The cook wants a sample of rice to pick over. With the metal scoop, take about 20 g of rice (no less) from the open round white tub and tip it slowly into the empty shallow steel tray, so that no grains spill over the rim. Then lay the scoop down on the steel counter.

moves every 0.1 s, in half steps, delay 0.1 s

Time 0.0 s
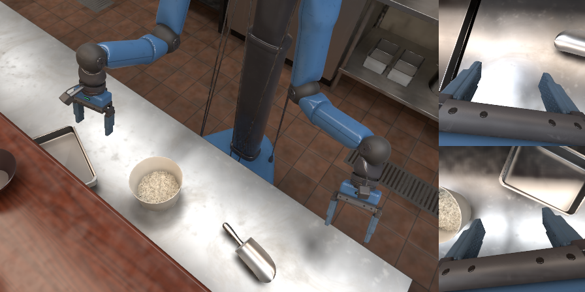C556 R416711404485596475409497541094e465686480 L598716326483574435420528553094e579695435

hold
R508500497497498499500
R520500491497496497500
R541500478492490496500
R566498465487482494495
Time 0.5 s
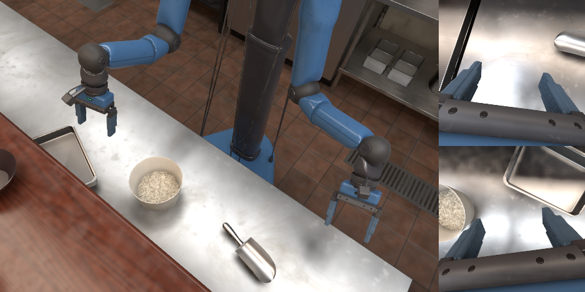C556 R419711402487595472408499539094e466686481 L597716326483574435420528553094e579695435

R584500454483478493500
R594502449480476492495
R600502447478474493500
R600502447477474493495
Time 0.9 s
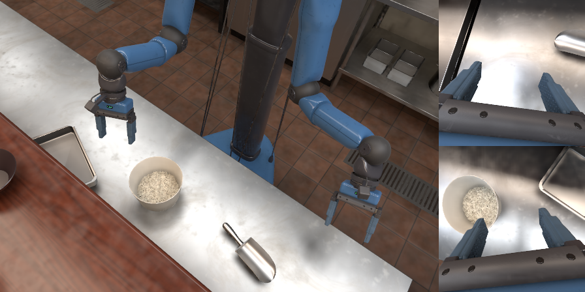C556 R437712392498591459403508522084e471688482 L598716326483574435420528553094e579695435

R599504449477476493500
R599506449475476494496
R598508447473476496500
R598508447473476496496
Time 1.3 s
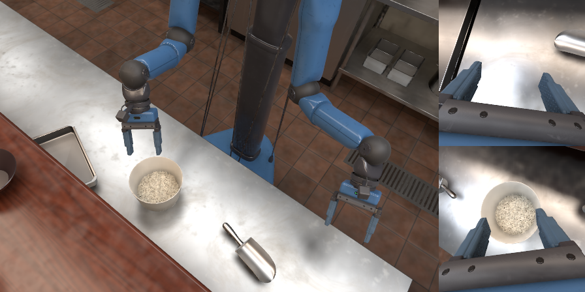C556 R459713380510582444401514502075e477690485 L597716326483574435420528553094e579695435

R598508447473478496500
R598510447472480499500
R599510449472480499500
R597512450470480500500
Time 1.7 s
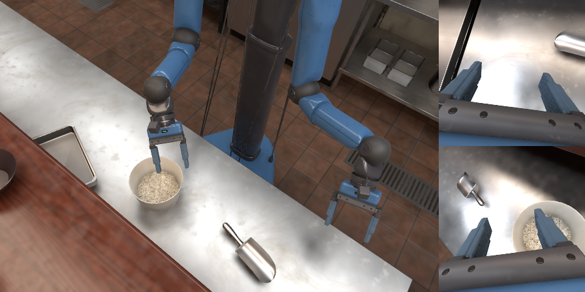C556 R481715369522569431402513483071e482691486 L598716326483574435420528553094e579695435

R596512448470482500500
R596514448471482501500
R593514451469484502500
R588516455471486501500
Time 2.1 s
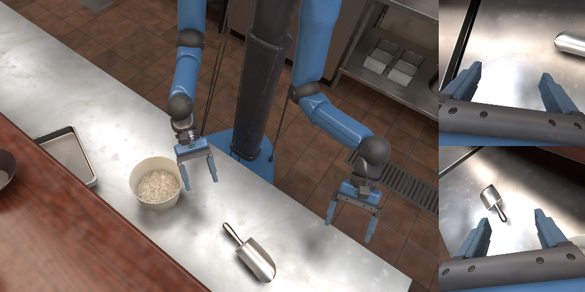C556 R502718357532554422406507467071e486690484 L598716326483574435420528553094e579695435

R572514463475488502500
R548508473484492501500
R525504487492496501500
R507500496496500501500
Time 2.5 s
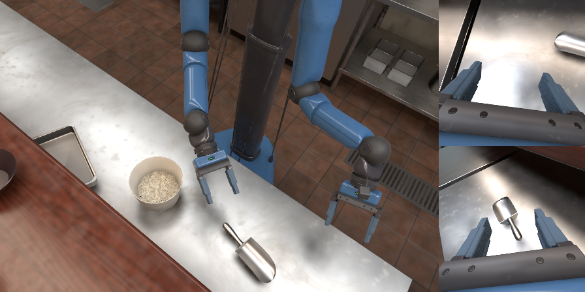C556 R516721350537542417409501460071e490689479 L598716325483574435420528553094e579695435

hold
hold
hold
R500504500 L500504500
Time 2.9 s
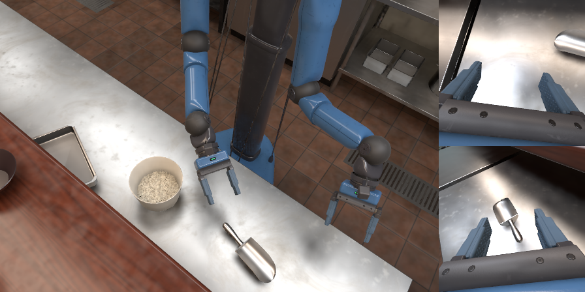C556 R516721350537541416408500460071e490688479 L597716326483574435420528553094e579695435

R500518500e500518500 L500516500e500518500
R500534500e500536500 L500534500e500536500
R500546500e500544500 L500546500e500544500
R500550500e499542498 L500552500e499542503
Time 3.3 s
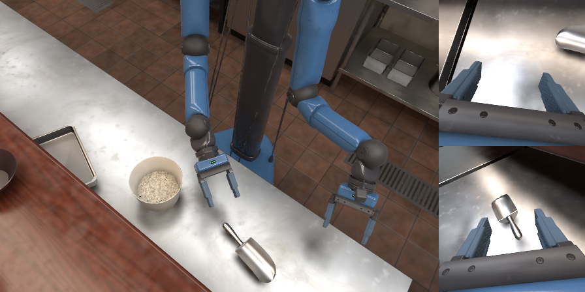C556 R516726350537541416408500460071e490692478 L598721326483574435420528553094e579699435

R500548500e499540498 L500548500e499542503
R500540500e500540500 L501538502e500540500
R500536500e500540500 L501536502e500540500
R501534502e500540500 L500534500e501540497
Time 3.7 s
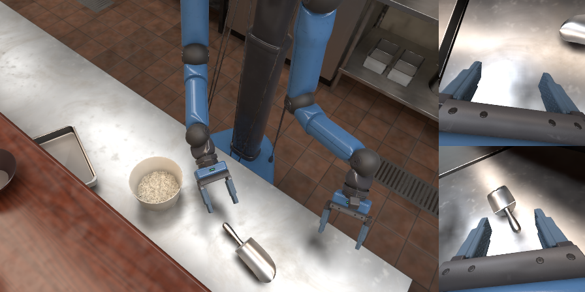C556 R516737350537541416408500460071e490701478 L598732326483574435420528553094e579708435

R501524502e499540503 L500524500e501538496
R500510500 L500508500
hold
hold
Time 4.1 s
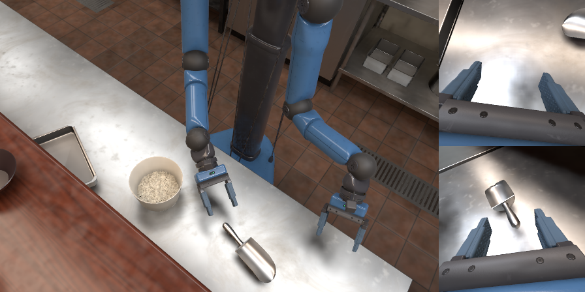C556 R516741350537541416408500460071e490709479 L598736325483574435420528553094e579715435

hold
hold
R504508492500500500497
R507518483499500498492
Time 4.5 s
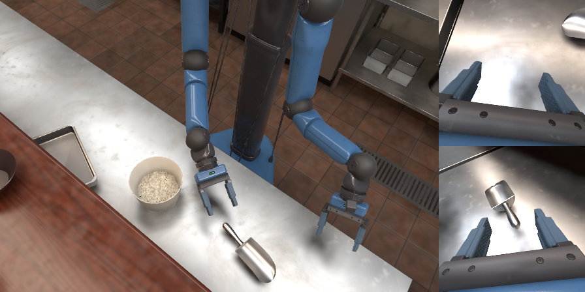C556 R517741350537541416408500460071e490708478 L598736326483574435420528553094e579715435

R512530468497498499500
R517542458496498499489
R516546461495498498500
R512544468
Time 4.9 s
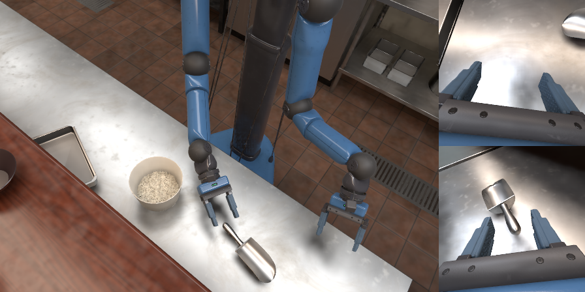C556 R520748342538538416409500459060e491704470 L598736326483574435420528553094e579715435

R509536476
R509530482
R507522489
R502512493
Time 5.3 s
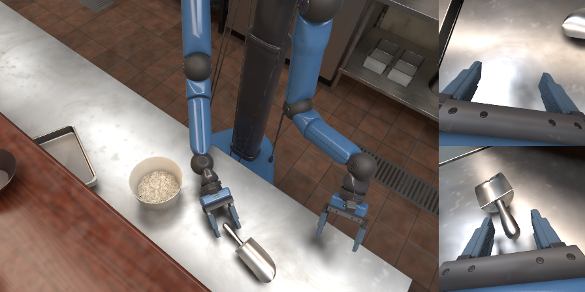C556 R522756337539537416409500459060e493695457 L598736326483574435420528553094e579715435

R501506497
hold
hold
R500498500500500500460
R500498500500500500460
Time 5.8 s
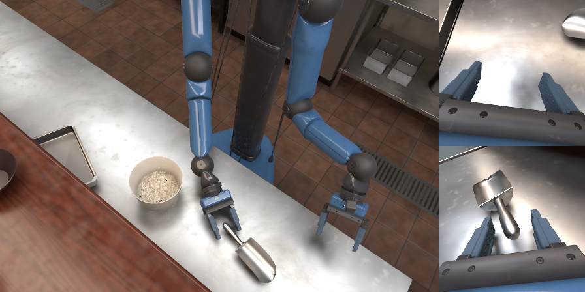C556 R522757337539538416409500459060e493692453 L598736326483574435420528553094e579715435

R500500500500500500460
R500500500500500500460
R500498500500500500460
R500500500500500500490
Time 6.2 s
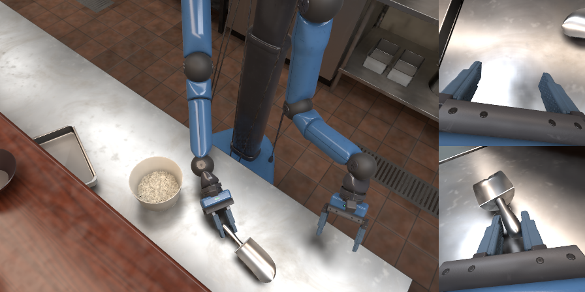C556 R522757337539538416409500458024e493692453 L598736326483574435420528553094e579715435

R501500502500500500490
R501500502500500500490
R501500502500500500490
hold
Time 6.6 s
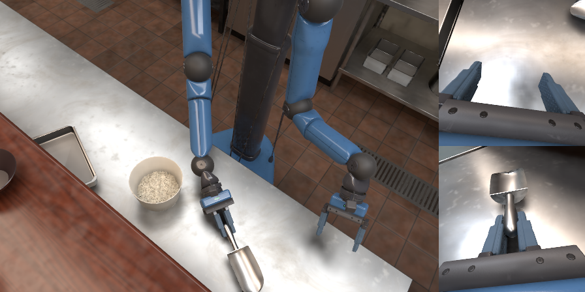C556 R522757337538538416409500459021e493692453 L598736326483574435420528553094e579715435

hold
hold
hold
R500496500 L500496500
R500484500e499484498 L500486500e500486500
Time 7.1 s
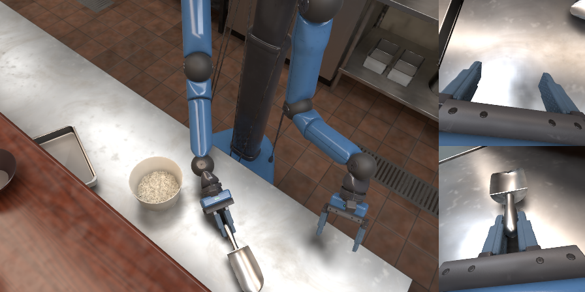C556 R522757337538538416409500459021e493692454 L598736326483574435420528553094e579715435

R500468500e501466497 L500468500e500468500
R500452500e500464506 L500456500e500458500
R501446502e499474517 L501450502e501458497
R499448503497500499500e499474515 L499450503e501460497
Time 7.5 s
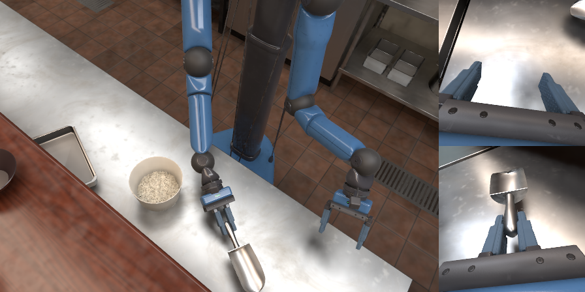C556 R522750336538538416409500459021e493687454 L598728325483574435420528553094e579709435

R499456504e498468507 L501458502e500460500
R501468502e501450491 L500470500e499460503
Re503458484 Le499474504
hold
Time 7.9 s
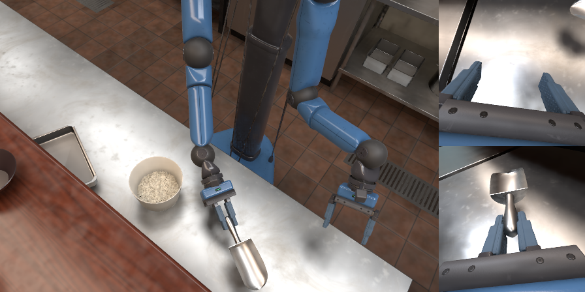C556 R522741337538537415409500459021e493678454 L598720326483574435420528553094e579700435

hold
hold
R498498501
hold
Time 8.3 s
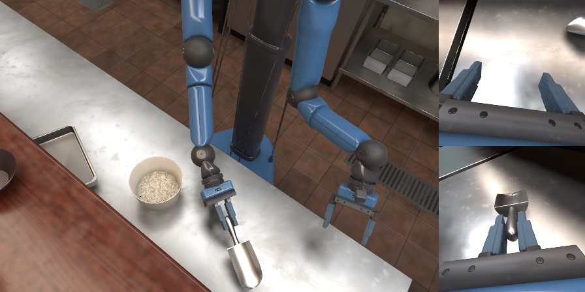C556 R522742337538537415409500459021e493676453 L598721326483574435420528553094e579699435

hold
R496488506
R492478513
R482472527
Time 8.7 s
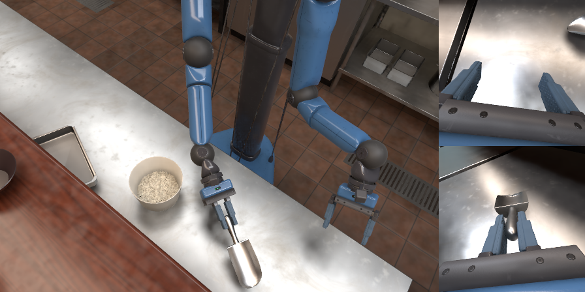C556 R521740338539537416409500459021e493678456 L598721325483574435420528553094e579699435

R474466536500502500500
R470464542500504500500
R463460553498506501500
R456460568500508500500
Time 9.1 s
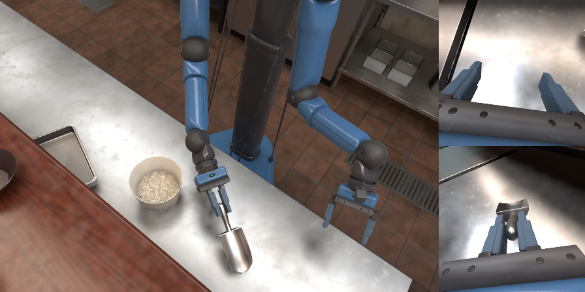C556 R516733346537538415408500460021e490689471 L598720326483574435420528553094e579699435

R448460577499510498500
R447462579499510498500
R447466581502508499500
R447468579503508501500
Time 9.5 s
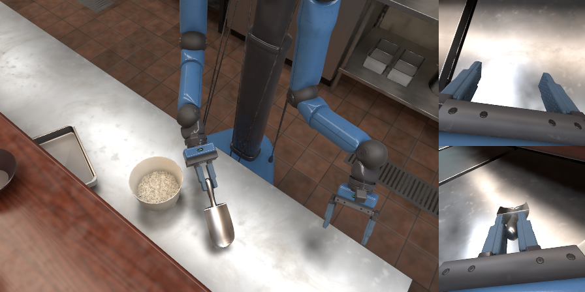C556 R504726363531539413406501467021e488697492 L598720326483574435420528553094e579699435

R445472580505510502500
R445474580507510502500
R445476580507510502500
R446478582509510501500
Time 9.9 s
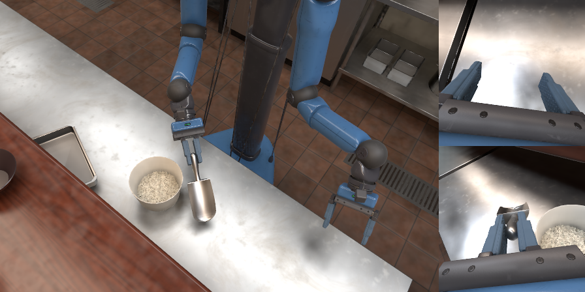C556 R492720381524544413403501474021e487700509 L598720326483574435420528553094e579699435

R446478582509510501500
R444480583510512503500
R442484583511512502500
R440484584513512502500
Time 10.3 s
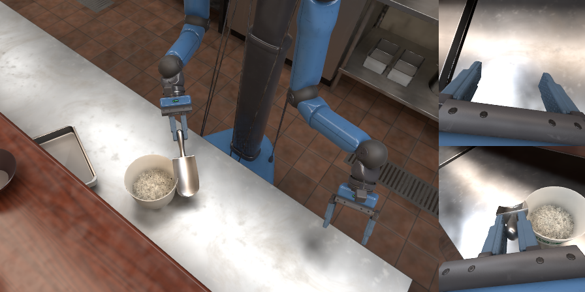C556 R480716400516551415402501482022e490700524 L598720326483574435420528553094e579699435

R440484584513512502500
R441488581513512502500
R446490578513512502500
R452492569511512502500
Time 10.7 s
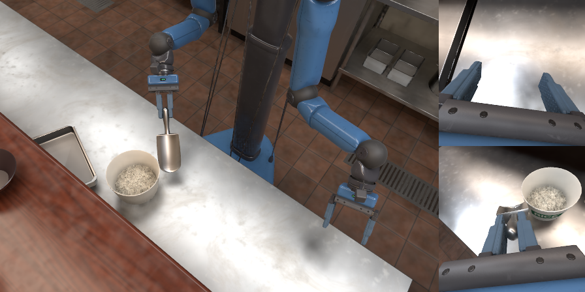C556 R467713418508560420400502491021e497698534 L597720326483574435420528553094e579699435

R465494552509510501500
R477496531504506501500
R488498515503502501500
hold
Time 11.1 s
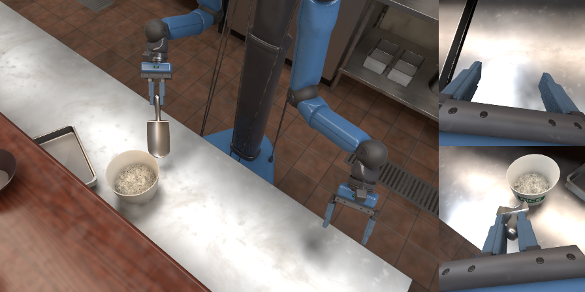C556 R461712429503564423400501498021e503697537 L598720326483574435420528553094e579699435

hold
hold
hold
R497502503496496499500 L489498506502502499500
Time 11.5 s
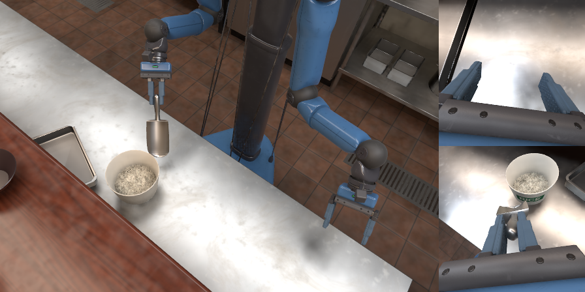C556 R460712429503565424400501497021e503697536 L598720326483574435420528553094e579699435

R491506510493492498500 L474500511504506499500
R481514519487486500500 L451500519506510498500
R475524525483480499500 L431500526508516499491
R469536527480478498500 L412502532510520499500
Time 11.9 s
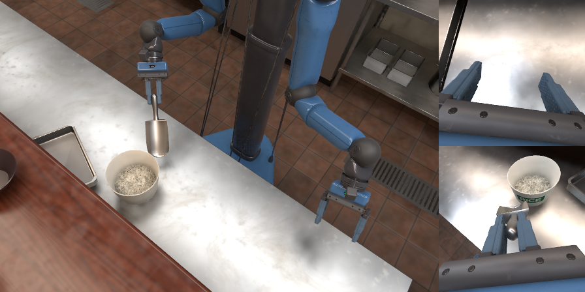C556 R458714432509559420401501489021e506696535 L590720329480576438424527559094e577700437

R466542524478476499500 L404502535510520499483
R465550522480476496500 L400502536510522499500
R465556520482476496500 L401504538511524501476
R468558517482480498500 L401504538511524501500
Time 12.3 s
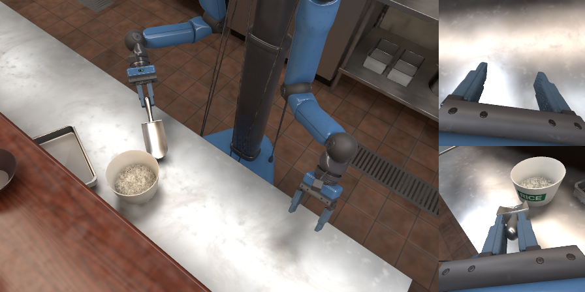C556 R450724437526545415404501471021e507698526 L569721337472581449435523572070e574700441

R475556515487486498500 L403504537511524501489
R484552514 L403504537510524503500
R491548516500498500500 L403504537508522506489
R495546516 L403504537508522506500
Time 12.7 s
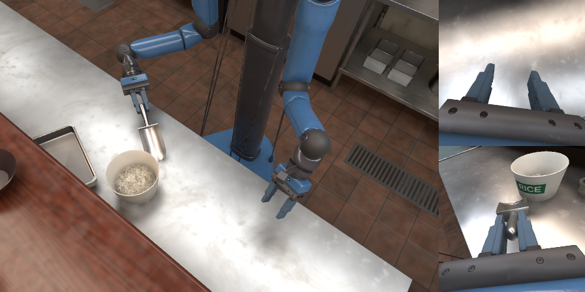C556 R445736440534536413407499463022e499700519 L547722345463584460448517584048e573700443

R494544515 L401504538508524504491
R496544514 L400504536508524504500
R494544515504502501500 L400504536506524506493
R494542513 L402506536507524508500
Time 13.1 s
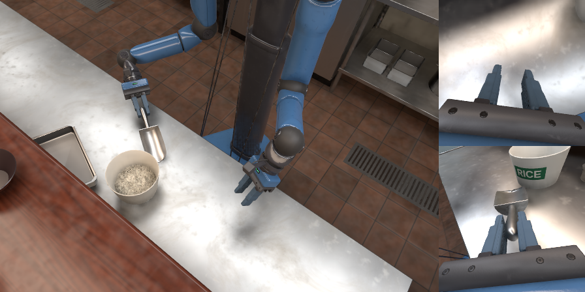C556 R444745444534536413407499463022e497700518 L525723353455585472463511592029e572700443

R494536513 L403504537507524508496
R496530512503500503500 L403504537505524509500
R497524510 L400504536503524509500
R498516505 L403506537503522509500
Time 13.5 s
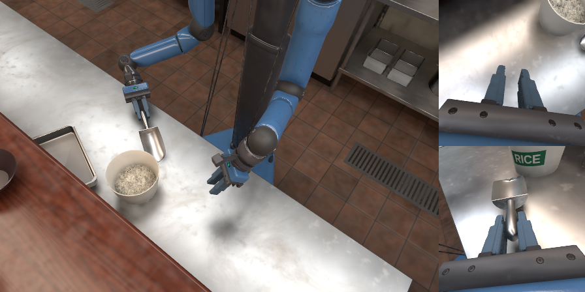C556 R443753446533537413407499464022e495700517 L504725362446583485480505598024e569700440

R497510503502500499522 L403506537504522511500
L401506538504524511500
L402506536504522511500
L408506534504520511500
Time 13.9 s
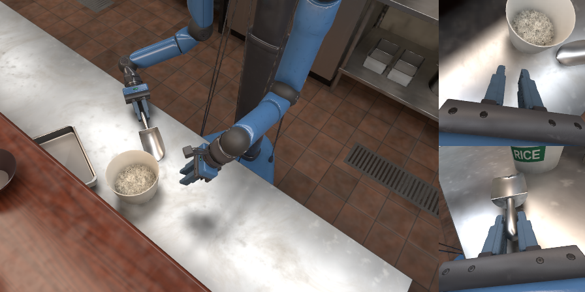C556 R443755447534537413407499463024e494700516 L482726370439579497497501600024e564699436

L417504530502518512500
L438502521501514508500
L462502513500508506500
L483500506499504504500
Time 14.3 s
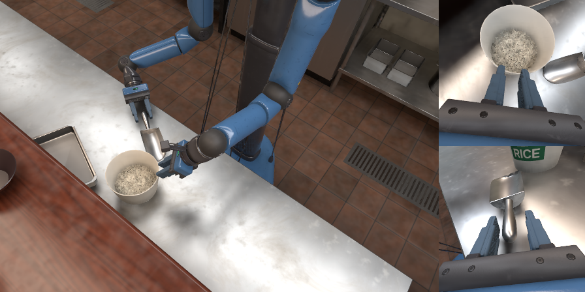C556 R443755447534538414407499463044e494700517 L466727376434575506509500600024e558698432

hold
hold
hold
hold
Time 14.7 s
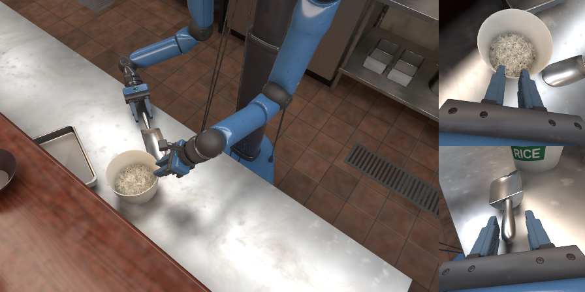C556 R443755447534538414407499464044e494700517 L465727377433574507510500599024e557697431

hold
hold
hold
hold
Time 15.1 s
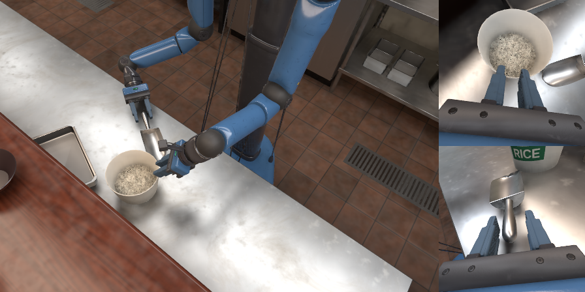C556 R443755447534538414407499464044e494700517 L465727377433574507510500599024e557697431

R503502497 L490510501500502500500
R504506494498500501493 L478522503500504500500
R505508490497500499500 L462540507500506500500
R506510487 L451552506500508500500
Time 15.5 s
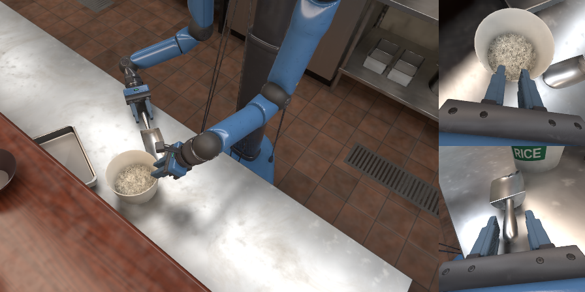C556 R443756446533537413407499464044e494700517 L462731377434574508512500599024e556697430

R507508489499500498500 L453550505
R506506492 L462540507
R503502497500500500463 L477526506
R502500499 L488514502
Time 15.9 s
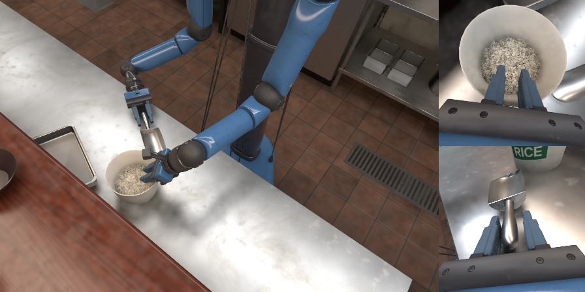C556 R444757444534536413407500464030e493700517 L452741379434574510515500599024e550695427

L502506499
L514500497500502500500
L523500494500506500500
L530500490500508500500
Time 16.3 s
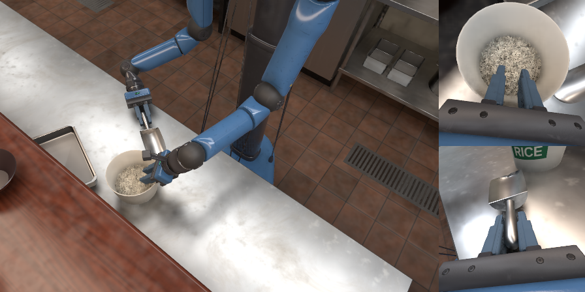C556 R445757444534536413407500464022e493700517 L453742378434574511517500599024e550695427

L532500489500510500500
L533500486500510500500
L532500487500510500500
L532500489500510500500
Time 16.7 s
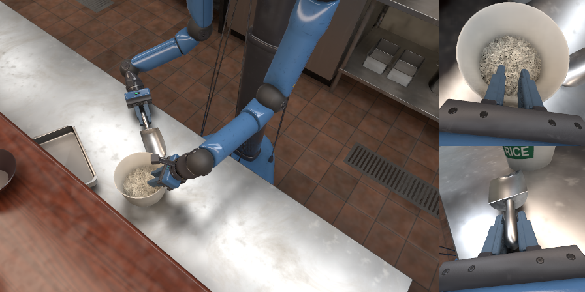C556 R445757444534536413407500464022e493700517 L460742376435574516524500597024e552695426

L532500489500510500500
L530500490500510500500
L524500490500508500500
L515500495
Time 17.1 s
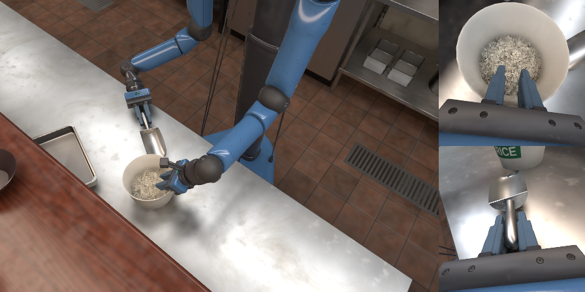C556 R445757444534536413407500464022e493700517 L467742374436574520531501595024e554695425

L508500497502502499500
hold
hold
hold
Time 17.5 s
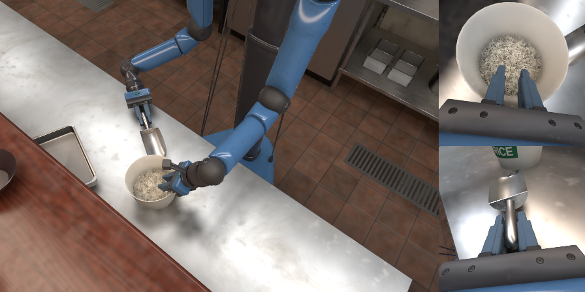C556 R445757444534536413407500464022e493700517 L468742373437574522532500595024e554695424

hold
R500496500 L498492501
R500490500 L500478500
R500478500 L507452502
R502466499 L520432504500498500500
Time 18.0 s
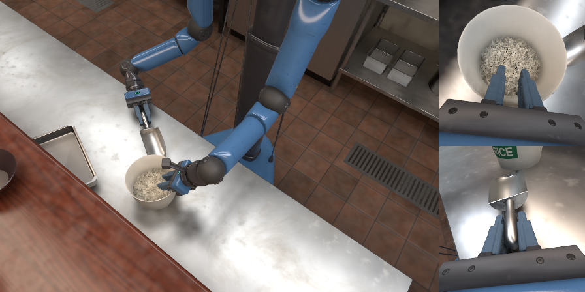C556 R445756444534537413407500464022e494700517 L468740373437574522532500595024e554695424

R502454499503500501500 L547430503499490504500
R502446499505500502500 L575440502501480508500
R502442499508500504500 L592456504501474510500
R502440499510502505500 L601470504501474510500
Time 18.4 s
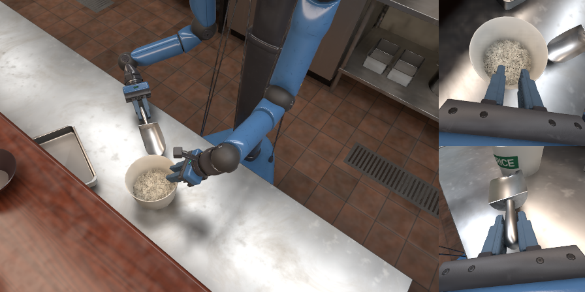C556 R445747443533540414407500463022e497700518 L478726373433572516525501597024e560698429

R503440497512504504500 L603482505501474510500
R502442495512506504500 L603490505501476510500
R502442495514508504500 L603496505501478510500
R502442495513510502500 L603500505501480508500
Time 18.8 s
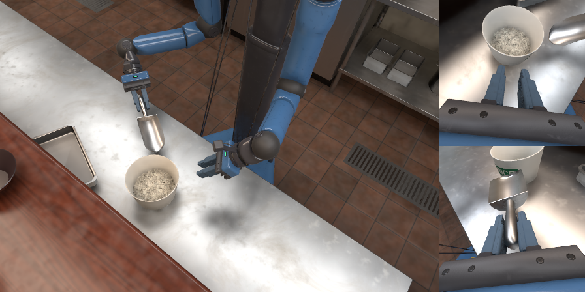C556 R445735443529549418406500466022e502699521 L500721374426567503506501600024e572700445

R504442494511512502500 L605504504500482506500
R504442492511514502500 L605506504502484506500
R502446493509512501500 L599510506501488504500
R502454495506508500500 L587512506501492502500
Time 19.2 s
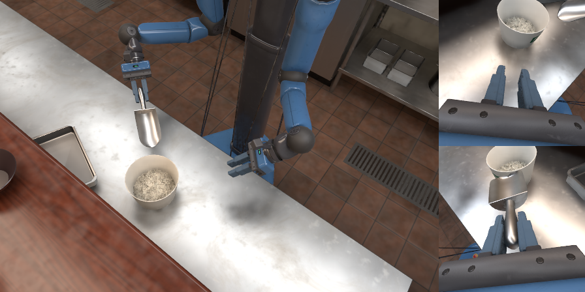C556 R446722442521558421403501475022e505699523 L523721375422563493492500600024e574700457

R501466497503504501500 L562510502501496502500
R499478498 L539506502
R499490498500500500500 L519504500
hold
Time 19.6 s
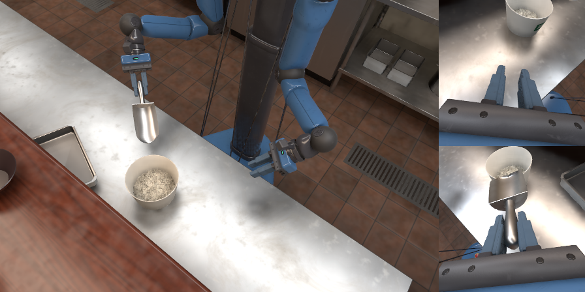C556 R446714441517561423402501479022e504699524 L537723376421561490488500599024e571700460

hold
hold
R505494496498504501500
R514486491499506503500
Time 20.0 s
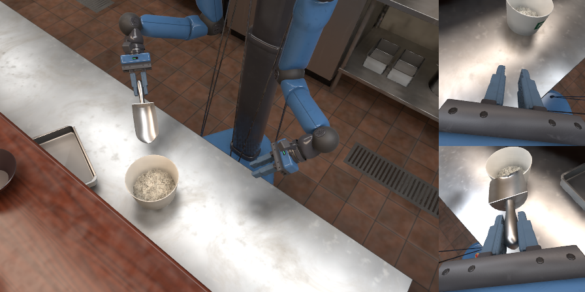C556 R446714441517561423402501479022e504699524 L538723376422561490488500599024e571700459

R527480480501512504500
R540478469501516504500
R548484462502518506500
R550494460502520506500
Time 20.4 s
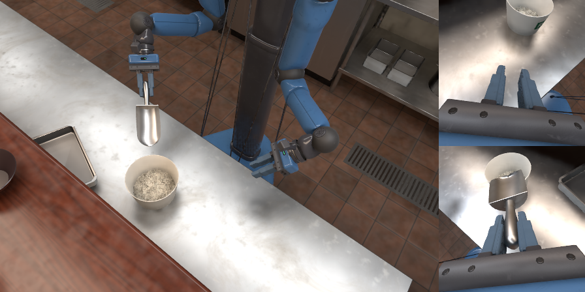C556 R453710435507563422401498489022e506697530 L538723376422561490488500599024e571700459

R548506460500520506500
R543514460502518506500
R528510459511510502500
R509500459523504499500
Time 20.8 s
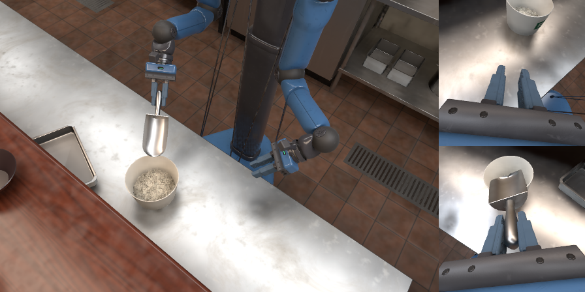C556 R463712427493565425400493503022e501696540 L538723376422561490488500599024e571700459

R498496458529502499500
R498496456529500499500
R498498456529500499500
R498502458531500498500
